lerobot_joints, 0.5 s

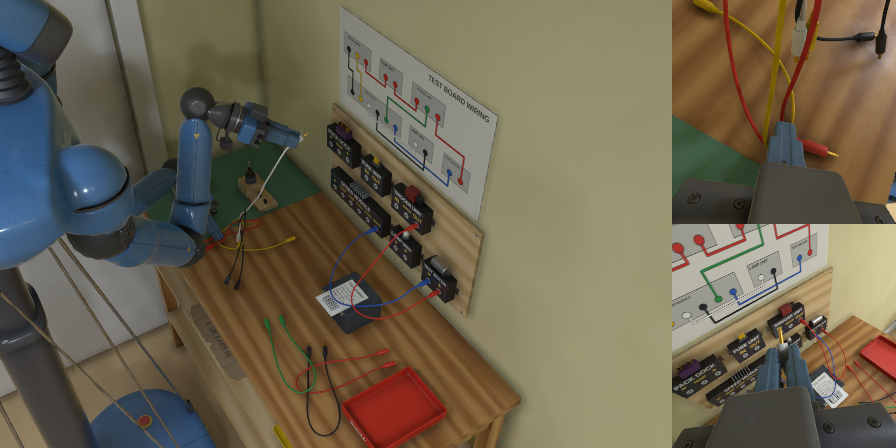R joints -41 35 120 -63 -106 24, 558 -50 504, 78 -46 -43, -50 -86 0, 10. L joints 26 0 89 40 -93 -95, 449 237 25, 22 -61 -76, -94 -35 0, 0. Torso joints 736. Base. Camera -53 -1192 1437, 39 62 -68, 85 -53 0
{"right_j1.pos": -41.4, "right_j2.pos": 35.3, "right_j3.pos": 120.3, "right_j4.pos": -63.0, "right_j5.pos": -105.6, "right_j6.pos": 24.3, "right_grip.pos": 11, "left_j1.pos": 26.1, "left_j2.pos": 0.1, "left_j3.pos": 89.0, "left_j4.pos": 40.2, "left_j5.pos": -93.1, "left_j6.pos": -95.1, "left_grip.pos": 0, "t1.pos": 735.9, "forward.pos": 0.0, "left.pos": 0.0, "turn_left.pos": 0.0}

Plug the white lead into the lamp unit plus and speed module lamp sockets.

{"right_j1.pos": -39.7, "right_j2.pos": 34.6, "right_j3.pos": 123.0, "right_j4.pos": -62.5, "right_j5.pos": -100.7, "right_j6.pos": 21.0, "right_grip.pos": 1, "left_j1.pos": 27.2, "left_j2.pos": -1.6, "left_j3.pos": 104.0, "left_j4.pos": 46.1, "left_j5.pos": -100.3, "left_j6.pos": -82.8, "left_grip.pos": 0, "t1.pos": 735.9, "forward.pos": 0.0, "left.pos": 0.1, "turn_left.pos": 0.0}
